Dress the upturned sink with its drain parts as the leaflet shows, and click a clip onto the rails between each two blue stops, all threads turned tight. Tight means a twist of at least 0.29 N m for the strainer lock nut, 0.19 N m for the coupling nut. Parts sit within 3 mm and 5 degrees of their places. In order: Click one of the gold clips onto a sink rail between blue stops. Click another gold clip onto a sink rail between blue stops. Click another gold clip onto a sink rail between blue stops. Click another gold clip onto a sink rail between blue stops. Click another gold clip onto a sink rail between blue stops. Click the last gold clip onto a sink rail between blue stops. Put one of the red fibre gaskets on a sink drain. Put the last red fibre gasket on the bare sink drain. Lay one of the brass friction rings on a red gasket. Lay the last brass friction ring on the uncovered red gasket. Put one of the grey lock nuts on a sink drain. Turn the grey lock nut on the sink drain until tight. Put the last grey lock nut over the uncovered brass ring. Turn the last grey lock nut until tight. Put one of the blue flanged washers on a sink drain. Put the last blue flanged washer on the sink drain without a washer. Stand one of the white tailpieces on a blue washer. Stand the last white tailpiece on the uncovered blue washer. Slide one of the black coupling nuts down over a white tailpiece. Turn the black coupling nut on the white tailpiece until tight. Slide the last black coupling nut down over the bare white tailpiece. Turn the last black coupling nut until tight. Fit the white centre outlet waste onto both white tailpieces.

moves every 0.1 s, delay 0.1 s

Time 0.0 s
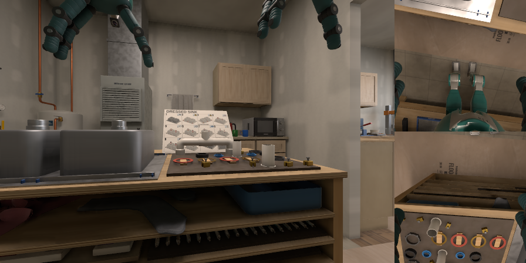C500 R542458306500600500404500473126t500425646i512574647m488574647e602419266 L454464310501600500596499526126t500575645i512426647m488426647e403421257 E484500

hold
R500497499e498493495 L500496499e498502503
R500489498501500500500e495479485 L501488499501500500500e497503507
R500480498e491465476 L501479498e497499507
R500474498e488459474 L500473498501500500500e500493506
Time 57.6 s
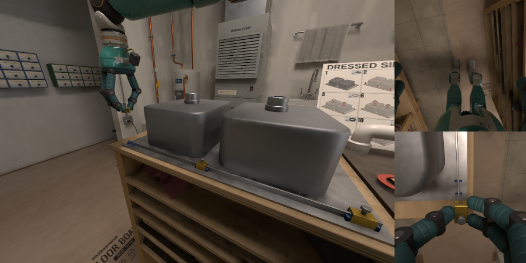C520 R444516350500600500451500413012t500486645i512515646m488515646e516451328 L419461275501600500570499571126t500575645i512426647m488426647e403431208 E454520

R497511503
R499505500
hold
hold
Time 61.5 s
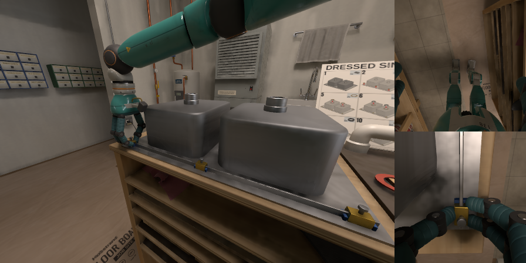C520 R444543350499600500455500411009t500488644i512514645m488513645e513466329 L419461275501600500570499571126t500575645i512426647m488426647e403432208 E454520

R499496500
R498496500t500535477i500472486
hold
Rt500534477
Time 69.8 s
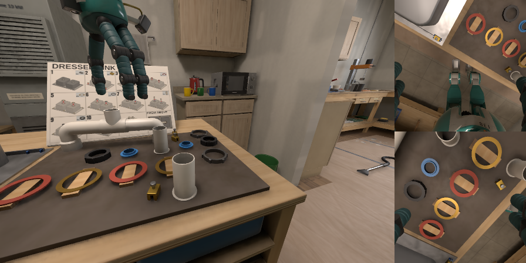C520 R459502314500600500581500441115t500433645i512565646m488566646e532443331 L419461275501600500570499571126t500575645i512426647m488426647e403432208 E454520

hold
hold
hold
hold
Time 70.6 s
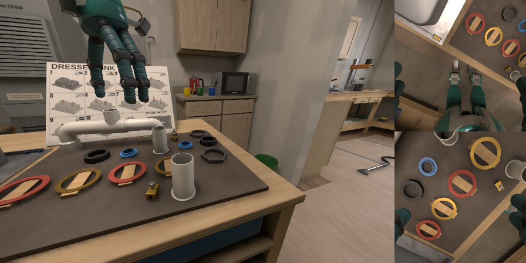C520 R460504312500600500583500444115t500433645i512565646m488566646e532444331 L419461275501600500570499571126t500575645i512426647m488426647e403432208 E454520

R507530478500477500500
R508536476500474501500
R508539477500474501500
R506539480500478500500
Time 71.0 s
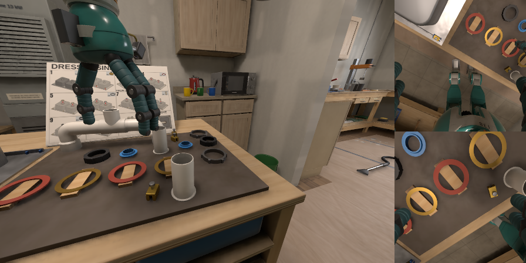C520 R463517303500600500596500473115t500433645i512565646m488566646e531449333 L419461275501600500570499571126t500575645i512426647m488426647e403432208 E454520

R505534485500485500500
R504527489500492500500e494511500
R502519494500497500500
R501512497
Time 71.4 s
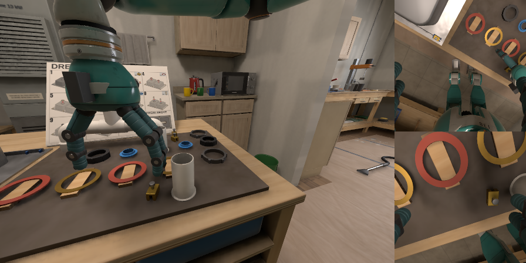C520 R465532296500600500600500497115t500433645i512565646m488566646e528457333 L419461275501600500570499571126t500575645i512426647m488426647e403432208 E454520

hold
R500501500
hold
hold
R500503501
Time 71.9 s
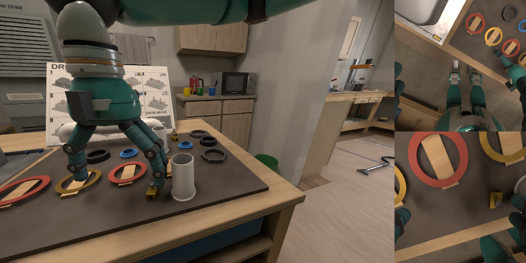C520 R465535296500600500600500498115t500433645i512565646m488566646e527458333 L419461275501600500570499571126t500575645i512426647m488426647e403432208 E454520

R500507502
R501511502
R501513501
R500510501
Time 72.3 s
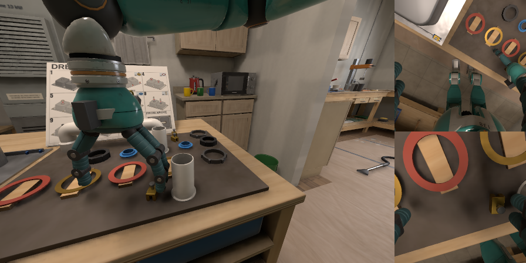C520 R465539296500600500600500498115t500433645i512565646m488566646e527460333 L419461275501600500570499571126t500575645i512426647m488426647e403432208 E454520

R500506500
R500503500
hold
hold
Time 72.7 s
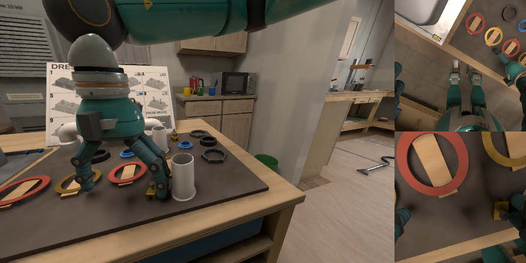C520 R465541296500600500600500498115t500433645i512565646m488566646e526462333 L419461275501600500570499571126t500575645i512426647m488426647e403432208 E454520

R500501499
R500502498t500505500i500495500m500495500
Rt500513500i500488500m500487500
R500501500i500488500
Rt500509500i500488500m500488500
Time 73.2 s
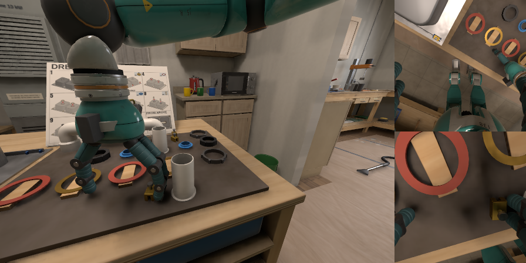C520 R465542296500600500600500498100t500441645i512558647m488558646e526462333 L419461275501600500570499571126t500575645i512426647m488426647e403432208 E454520

Rt500505500i500488500m500488500
Rt500504500i500488500m500487500
Rt500505500i500488500m500488500
Rt500508500i500488500m500488500
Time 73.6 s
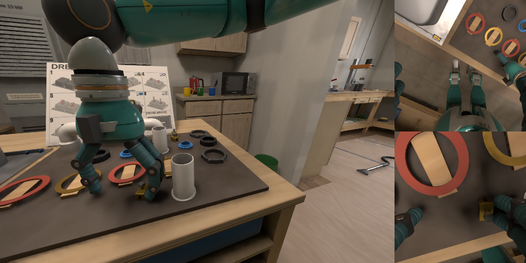C520 R465542296500600500600500498079t500448645i512544646m488544646e526462333 L419461275501600500570499571126t500575645i512426647m488426647e403432208 E454520

Rt500509500i500488500m500488500
Rt500510500i500488500m500488500
Rt500509500i500488500m500488500
Rt500511500i500488500m500488500
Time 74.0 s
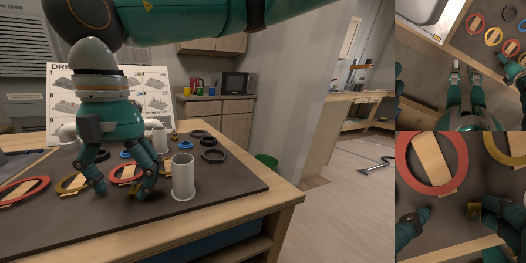C520 R465542296500600500600500498055t500458645i512531647m488530647e526462333 L419461275501600500570499571126t500575645i512426647m488426647e403432208 E454520

Rt500512500i500488500m500488500
Rt500512500i500488500m500488500
Rt500512500i500493500m500493500
Rt500512500i500495500m500495500
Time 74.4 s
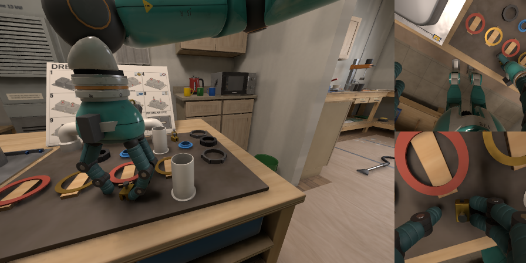C520 R465542296500600500600500498028t500471646i512517647m488517647e526462333 L419461275501600500570499571126t500575645i512426647m488426647e403432208 E454520

Rt500512500i500496500m500496500
Rt500501500i500498500m500498500
Rt500503498i500494498m500494498
Rt500503499i500498499m500498499
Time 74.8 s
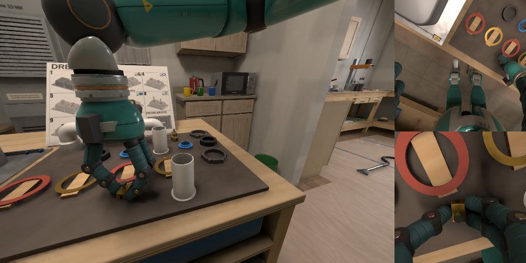C520 R465542296500600500600500498015t500481646i512513647m488513647e526462333 L419461275501600500570499571126t500575645i512426647m488426647e403432208 E454520

Rt500507499i500496499m500497499
Rt500510497i500495498m500495498
Ri500494498m500494498
Ri500493498m500493498
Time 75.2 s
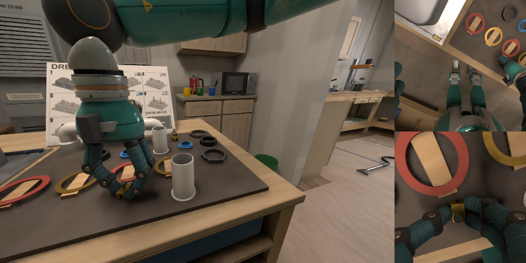C520 R465542296500600500600500498012t500483645i512512646m488512646e526462333 L419461275501600500570499571126t500575645i512426647m488426647e403432208 E454520

Ri500493497
hold
Rm500493497
hold
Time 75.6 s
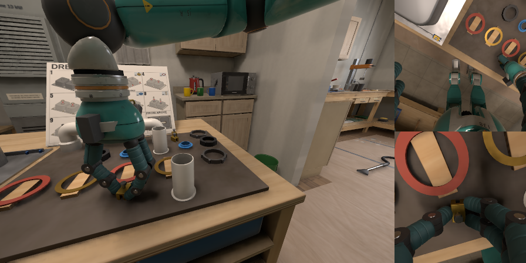C520 R465542296500600500600500498011t500483645i512512646m488512647e526462333 L419461275501600500570499571126t500575645i512426647m488426647e403432208 E454520

R500497500t500507498i500495498m500494498
R501494500t500506498m500495498
R502488503
R504483506500498500500t500506498m500496498
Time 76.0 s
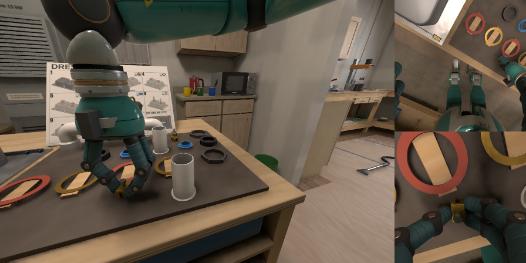C520 R466540296500600500600500498012t500483645i512512646m488512646e527462333 L419461275501600500570499571126t500575645i512426647m488426647e403432208 E454520

R508476513500495500500i500496499
R513470521500491500500
R518466531500485500500
R523465538500479500500
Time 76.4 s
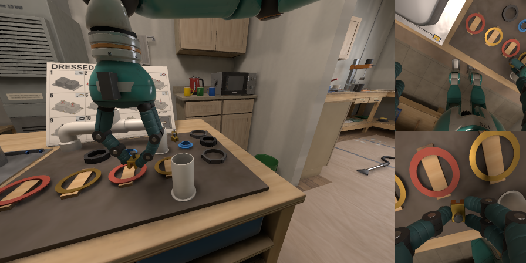C520 R470528303500600500600500509012t500483645i512512646m488512646e534456334 L419461275501600500570499571126t500575645i512426647m488426647e403432208 E454520

R525466542500474500500e543482499
R527468545501469500500t500505499m500496499
R528470547501465500500
R529473548500463499500
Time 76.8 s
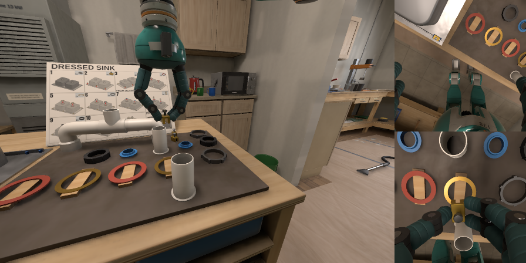C520 R482513322499600500588501548012t500483645i512512646m488512646e553449334 L419461275501600500570499571126t500575645i512426647m488426647e403432208 E454520

R529477549501465499500
R528481547501468500500
R525486541501474500500
R521490534501481500500
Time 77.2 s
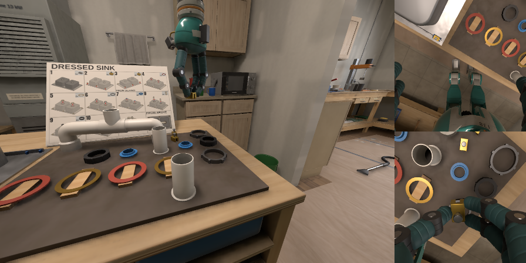C520 R495503343500600499554501584012t500483646i512512646m488512646e567447332 L419461275501600500570499571126t500575645i512426647m488426647e403432208 E454520

R514494524500488499500
R509497515500494499500
R504499507
R501499502501499500500
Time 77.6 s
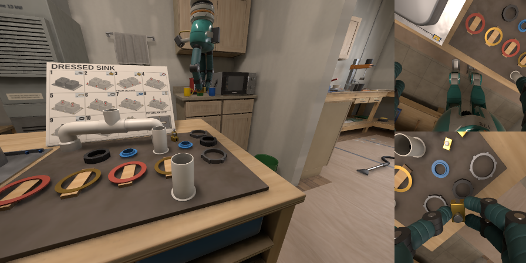C520 R501501352500600499540501592012t500483646i512512646m488512646e571448331 L419461275501600500570499571126t500575645i512426647m488426647e403432208 E454520

hold
hold
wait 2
R499501500
hold
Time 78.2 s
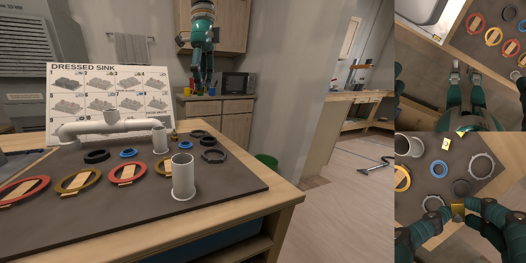C520 R501501352501600500540500592012t500483646i512512646m488512646e572448330 L419461275501600500570499571126t500575645i512426647m488426647e403432208 E454520

hold
hold
B501501500
B503505502
B506511504
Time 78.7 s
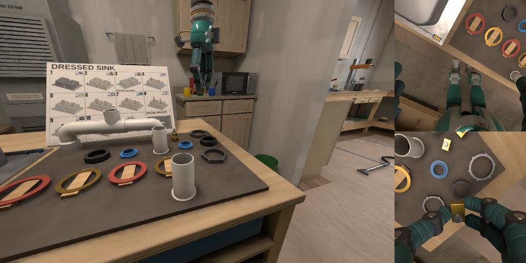C520 R500501352500600500540500592012t500483646i512512646m488512646e571448331 L419461275501600500570499571126t500575645i512426647m488426647e403432208 E454520

B510517505
B513522507
B515527508
B517530509
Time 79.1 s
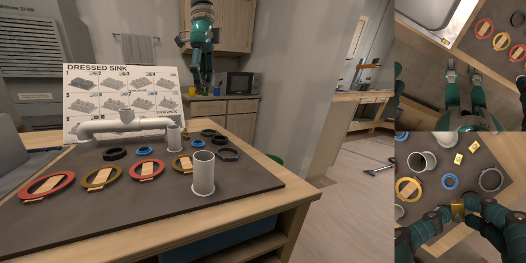C520 R500501352500600500540500592012t500483646i512512646m488512646e573448331 L419461275501600500570499571126t500575645i512426647m488426647e405432209 E454520

R499499499 B518533510
B519535511
B520535511
B520535511
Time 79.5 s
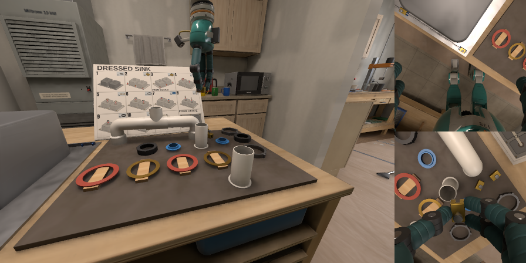C520 R500501352500600500540500592012t500483646i512512646m488512646e574448331 L419461275501600500570499571126t500575645i512426647m488426647e405432209 E454520

B519534511
B518532510
B516529509
B514526508
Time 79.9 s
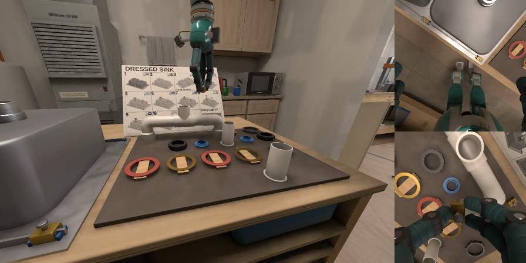C520 R500501352501600500540500592012t500483646i512512646m488512646e574448331 L419461275501600500570499571126t500575645i512426647m488426647e405432209 E454520

B512521507
B509516505
B506510503
hold
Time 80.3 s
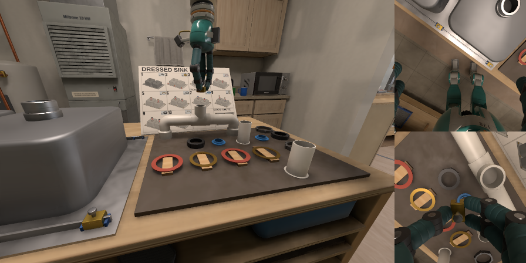C520 R500501352501600500540500592012t500483646i512512646m488512646e572448331 L419461275501600500570499571126t500575645i512426647m488426647e404432208 E454520

B502503501
B505507503
B509513505
B514519506
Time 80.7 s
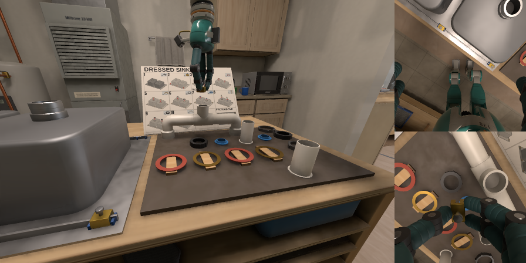C520 R500501352500600500540500592012t500483646i512512646m488512646e571448330 L420460275501600500570499571126t500575645i512426647m488426647e403432208 E454520

B518525508
B521529510
B523532511
B524534511
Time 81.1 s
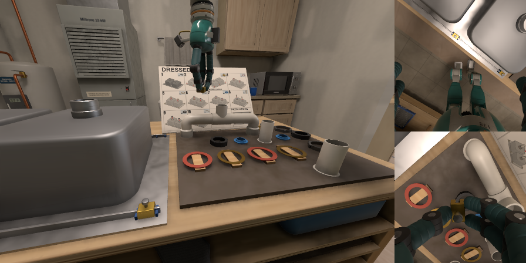C520 R500501352500600500540500592012t500483646i512512646m488512646e574448331 L419461275501600500570499571126t500575645i512426647m488426647e405432209 E454520

B524535512
B525535512
B524534511
B523532511
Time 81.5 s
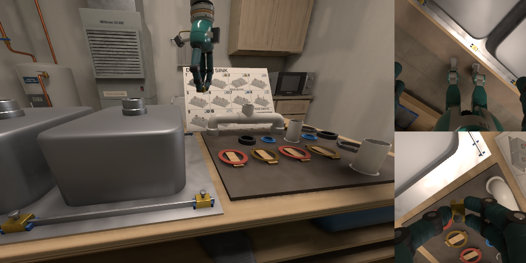C520 R500501352501600500540500592012t500483646i512512646m488512646e574448331 L419461275501600500570499571126t500575645i512426647m488426647e405432209 E454520

Rt500506498i500496499m500497499 B521528510
B518524508
B514520507
B510515505
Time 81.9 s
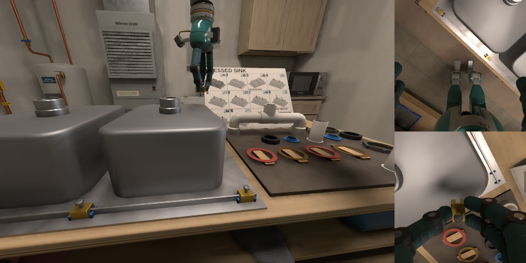C520 R500501352501600500540500592012t500483646i512512647m488512646e573448331 L419461275501600500570499571126t500575645i512426647m488426647e405432208 E454520

B506509503
hold
hold
hold
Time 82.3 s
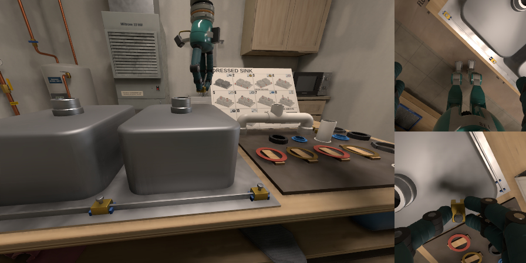C520 R500501352501600500540500592012t500483646i512512647m488512646e571448331 L419461275501600500570499571126t500575645i512426647m488426647e403432208 E454520

hold
hold
hold
hold
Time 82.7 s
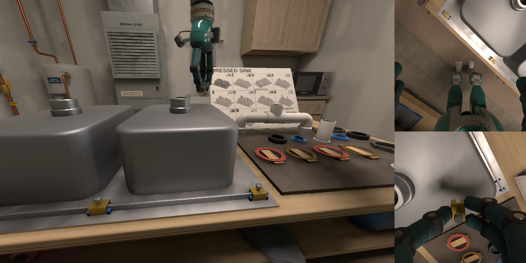C520 R500501352501600500540500592012t500483646i512512647m488512646e571448331 L419461275501600500570499571126t500575645i512426647m488426647e403432208 E454520

R501500501
R502500504500499500500
R505500508500496500500
R510502516500491500500
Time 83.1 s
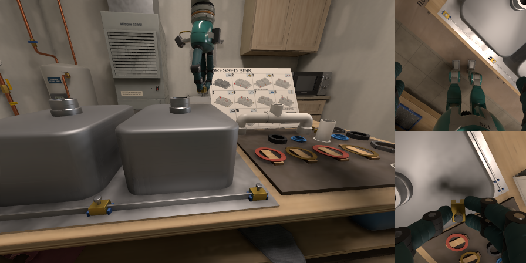C520 R501501353501600500538500592012t500483646i512512647m488512646e571448331 L419461275501600500570499571126t500575645i512426647m488426647e403432208 E454520

R515506524500485500500
R520512532500480500500
R522518536500477500500
R521524534500479500500
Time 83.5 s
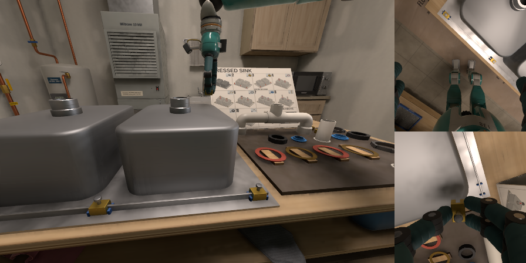C520 R508505365500600499514500599012t500483646i512512647m488512646e574449330 L419461275501600500570499571126t500575645i512426647m488426647e403432208 E454520

R517528528501482501500
R512528520501488501500
R508524512501493500500
R504517506
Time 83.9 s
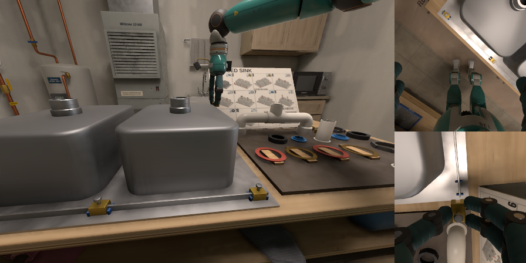C520 R515517376500600500491500600012t500483646i512512647m488512647e575453331 L419461275501600500570499571126t500575645i512426647m488426647e403432208 E454520

R501511502
hold
hold
R500500499
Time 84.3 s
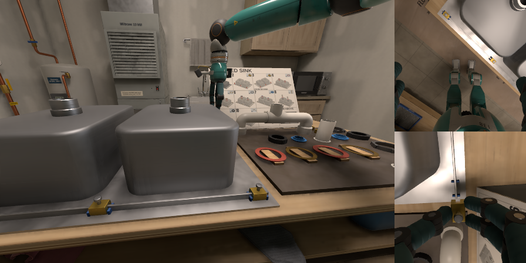C520 R516521377500600500490500599012t500483646i512512647m488512647e575455331 L419461275501600500570499571126t500575645i512426647m488426647e403432208 E454520

hold
R500501500
R500505499
R500510498499500500500
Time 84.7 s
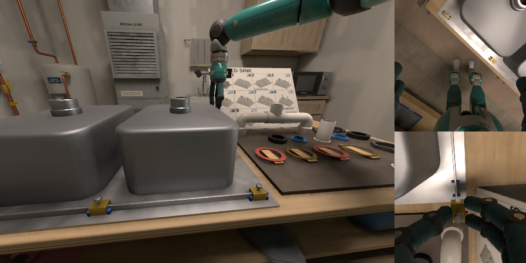C520 R516521376500600500490500599012t500483646i512512647m488512647e575455331 L419461275501600500570499571126t500575645i512426647m488426647e403432208 E454520

R500518497
R500525497
R500528497e499505501
R500526499
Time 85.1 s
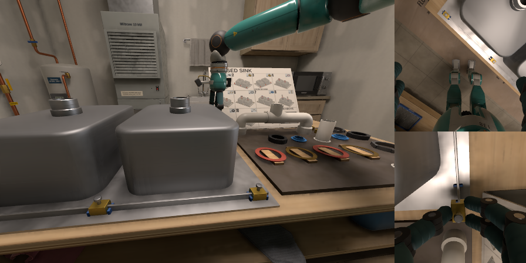C520 R516530375500600499490501599012t500483646i512512647m488512647e575457332 L419461275501600500570499571126t500575645i512426647m488426647e403432208 E454520

R499519500
R500513500
hold
R500501500
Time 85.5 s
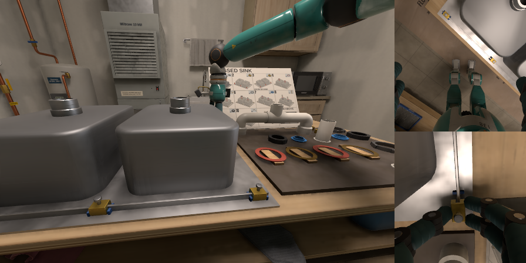C520 R516538375500600500490500599012t500483646i512512647m488512647e574460332 L419461275501600500570499571126t500575645i512426647m488426647e403432208 E454520

hold
hold
R500501500t500508496i500494497m500495498
R500503500t500509496i500493497m500494498
R500505500i500492497m500493498
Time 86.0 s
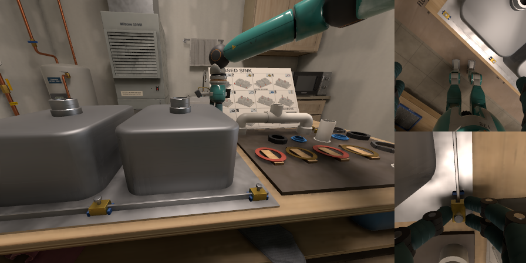C520 R516538375500600500490500599012t500483645i512512647m488512646e574460332 L419461275501600500570499571126t500575645i512426647m488426647e403432208 E454520

R500507500t500509497
R500508500
R500507500
hold
